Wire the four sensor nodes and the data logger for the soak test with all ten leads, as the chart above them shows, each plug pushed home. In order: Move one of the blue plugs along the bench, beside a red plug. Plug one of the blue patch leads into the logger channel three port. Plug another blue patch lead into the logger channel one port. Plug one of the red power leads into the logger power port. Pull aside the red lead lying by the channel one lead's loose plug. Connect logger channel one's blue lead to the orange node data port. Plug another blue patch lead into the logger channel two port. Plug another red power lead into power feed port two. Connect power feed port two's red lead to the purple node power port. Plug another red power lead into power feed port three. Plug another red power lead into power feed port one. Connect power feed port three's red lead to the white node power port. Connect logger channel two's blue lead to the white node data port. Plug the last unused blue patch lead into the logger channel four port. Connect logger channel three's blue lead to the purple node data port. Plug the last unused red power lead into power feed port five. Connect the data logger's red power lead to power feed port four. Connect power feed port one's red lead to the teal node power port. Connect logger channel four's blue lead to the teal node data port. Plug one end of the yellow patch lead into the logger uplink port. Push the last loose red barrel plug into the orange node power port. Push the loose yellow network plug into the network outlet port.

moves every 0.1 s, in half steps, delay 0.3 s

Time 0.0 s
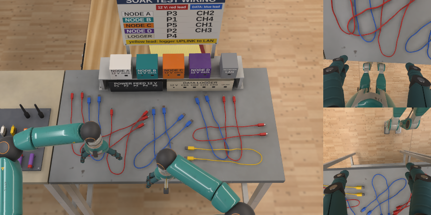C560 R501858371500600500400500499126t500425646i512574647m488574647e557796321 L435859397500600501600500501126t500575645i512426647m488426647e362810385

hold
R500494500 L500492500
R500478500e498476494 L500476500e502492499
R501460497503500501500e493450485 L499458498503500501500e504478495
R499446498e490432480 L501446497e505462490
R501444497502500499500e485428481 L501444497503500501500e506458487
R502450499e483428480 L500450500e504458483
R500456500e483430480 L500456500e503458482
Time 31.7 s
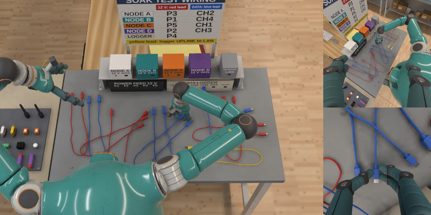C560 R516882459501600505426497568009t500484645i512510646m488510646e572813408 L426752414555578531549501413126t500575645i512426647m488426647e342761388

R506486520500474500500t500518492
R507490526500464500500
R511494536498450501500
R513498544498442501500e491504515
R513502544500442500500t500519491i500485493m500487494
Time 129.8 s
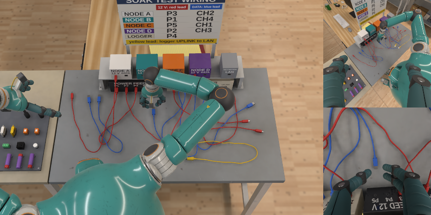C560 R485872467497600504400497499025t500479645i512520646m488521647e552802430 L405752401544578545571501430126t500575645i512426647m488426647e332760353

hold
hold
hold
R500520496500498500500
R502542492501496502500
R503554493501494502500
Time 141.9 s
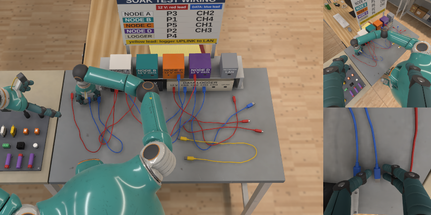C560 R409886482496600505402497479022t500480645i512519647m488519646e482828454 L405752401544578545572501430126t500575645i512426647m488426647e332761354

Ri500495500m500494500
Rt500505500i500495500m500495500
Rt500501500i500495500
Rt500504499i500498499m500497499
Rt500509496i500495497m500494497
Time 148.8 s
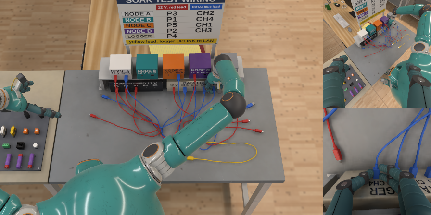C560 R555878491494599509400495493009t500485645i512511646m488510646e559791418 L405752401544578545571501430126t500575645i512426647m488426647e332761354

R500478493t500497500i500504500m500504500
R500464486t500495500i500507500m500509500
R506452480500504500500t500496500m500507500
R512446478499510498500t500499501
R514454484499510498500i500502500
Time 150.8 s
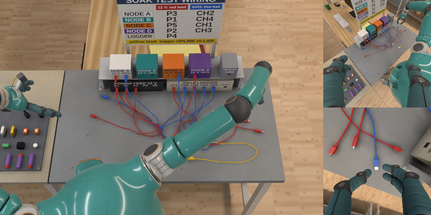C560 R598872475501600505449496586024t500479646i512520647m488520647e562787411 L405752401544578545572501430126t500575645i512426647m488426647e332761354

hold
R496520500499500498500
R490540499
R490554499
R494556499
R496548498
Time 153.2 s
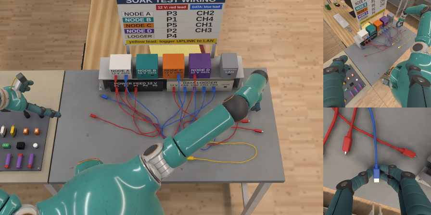C560 R597886474502600504450497587013t500483646i512513647m488512647e561792415 L405752401544578545571501430126t500575645i512426647m488426647e332761354

Rt500516493i500490495m500489495
Rt500515494
Ri500491496
Rt500514495
hold
hold
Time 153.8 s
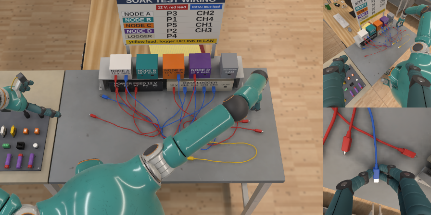C560 R597886474502600505450497587010t500484645i512512646m488511646e561792415 L405752401544578545572501430126t500575645i512426647m488426647e332761354

R497486502t500520491i500486494m500484493
R495464503t500525488i500482492m500481491
R494444502500496500500t500525487i500481491m500480490
R486434500500490500500t500522489i500483493m500482492
R460434500500476500500t500517492i500487495m500486494
R431438499500458500500
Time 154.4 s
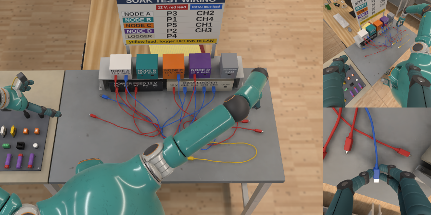C560 R596881475502600505450497586009t500486645i512512646m488511646e561790414 L405752402544578545572501430126t500575645i512426647m488426647e332761354

R407438499501444502500e507468455
R396436500501438502500i500486494e507476458
R391436500501436502500t500518491i500485493m500485493
R391436500501434502500t500521490i500483493m500483492
R400442499501438502500t500523488i500481491m500481491
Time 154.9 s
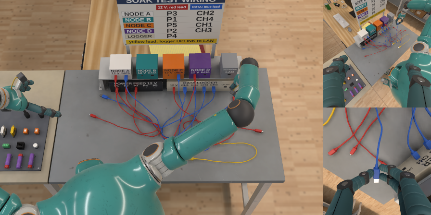C560 R579863474500600506423496563009t500485645i512512646m488511646e563781403 L405752401544578545571501430126t500575645i512426647m488426647e332761354

R412452499500446500500t500524487m500480490
R429464500498456501500
R446476501499468503500t500519491i500485493m500484493
R460488504499476503500t500517493i500486494m500486494
R472500508501482502500
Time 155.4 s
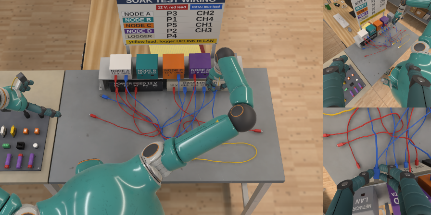C560 R553848475497600506401496512009t500486645i512512646m488511646e563777397 L405752401544578545572501430126t500575645i512426647m488426647e332761354

R480518524501488502500
R486532537498492501500
R493534538
R498528530
R500514514
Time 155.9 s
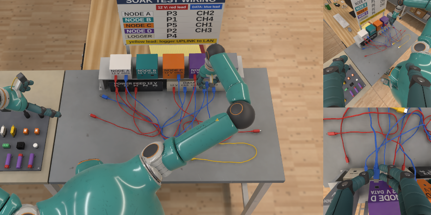C560 R544848478495600506400495494009t500485645i512512646m488511646e562779401 L405752401544578545572501430126t500575645i512426647m488426647e332761354

hold
R502500499502500499500
hold
hold
hold
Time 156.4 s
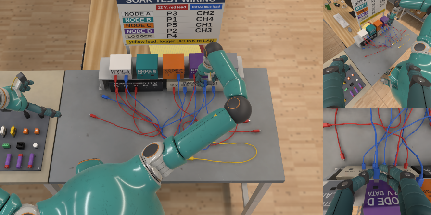C560 R543852483494600505400495493009t500485645i512512646m488511646e561783408 L405752401544578545572501430126t500575645i512426647m488426647e332761354

hold
R501500513
R502500525500498500500
R500500526
R501500521
R500500519
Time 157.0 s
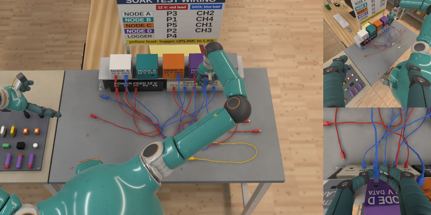C560 R544853485495600505400495492009t500485645i512512646m488511646e561783409 L405752401544578545572501430126t500575645i512426647m488426647e332761354

R499500517
R499500517t500519491m500485493
R500500519t500521489i500483492m500483492
R499500522t500523488i500481491m500481491
R501500523t500524487i500480491m500480490
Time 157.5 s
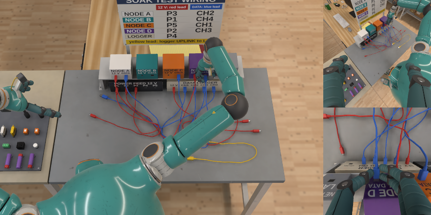C560 R544853490495600505400495492009t500485645i512512646m488511646e560786414 L405752401544578545571501430126t500575645i512426647m488426647e332761354

R499500522
hold
hold
hold
R499498510t500516492i500487494m500486494
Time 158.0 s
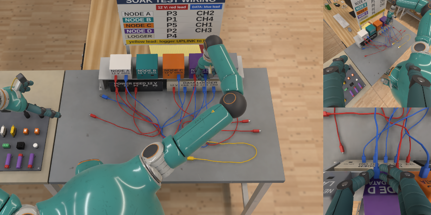C560 R544853492495600504400495492009t500486645i512512646m488511646e559787416 L405752401544578545571501430126t500575645i512426647m488426647e332761354

R500498507t500504499i500497499m500497499
R499496503t500499500i500501500m500501500
R499494498t500498500i500502500m500502500
R500482496t500497500i500503500m500503500
R501470490t500495500i500506500m500507500
R505464478500504500500m500508500
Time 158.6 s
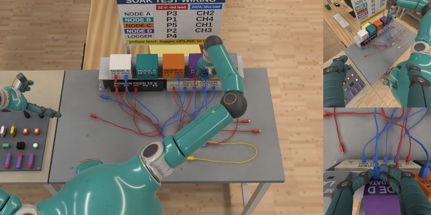C560 R544853491495600505400495492012t500484645i512514647m488512647e559787416 L405752401544578545572501430126t500575645i512426647m488426647e332761354

R515466467500512500500m500506500
R539478457500530500500m500502500
R560494445500550500500
R579514434498564501500e516470431
R589530427498572501500
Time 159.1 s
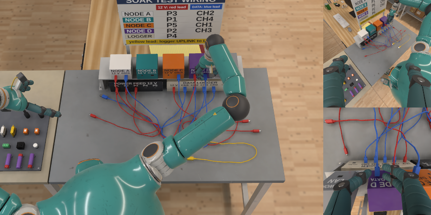C560 R545845487495600506400495496024t500479645i512520647m488520647e561783410 L405752401544578545572501430126t500575645i512426647m488426647e332761354

R592542428500576500500
R589550427499574498500
R587552428499574498500
R588554430498574501500
R587554431500570500500
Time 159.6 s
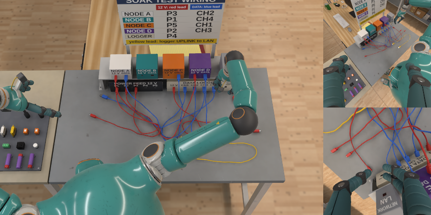C560 R566850469499600507415495553025t500478645i512520647m488520647e563775392 L405752401544578545571501430126t500575645i512426647m488426647e332761354

R585554432499568498500
R576548440499562498500
R563538451500552500500
R546528464500538500500
R530520476500524500500
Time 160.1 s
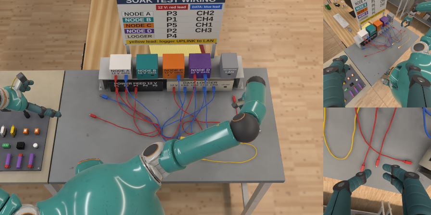C560 R590865450504600505468496595025t500478645i512520647m488520647e563772385 L405752401544578545571501430126t500575645i512426647m488426647e332761354

R516510488499512498500
hold
R500500500500500500500
hold
hold
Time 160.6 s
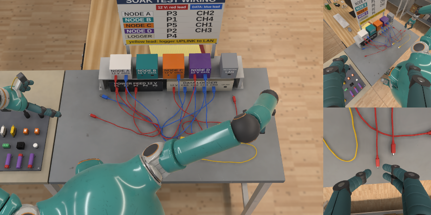C560 R601872441505600504500496600025t500478645i512520647m488520647e564773386 L405752401544578545572501430126t500575645i512426647m488426647e332761354

R495520503
R490540506
R490554506
R493556504
R497544502
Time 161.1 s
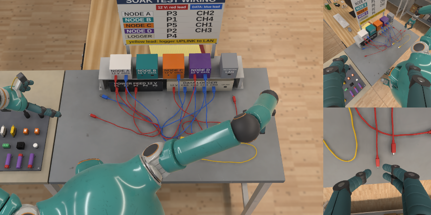C560 R601874441505600504500496600025t500478645i512520647m488520647e564774387 L405752401544578545571501430126t500575645i512426647m488426647e332761354

R500530500
R500516500
hold
Rt500499501
hold
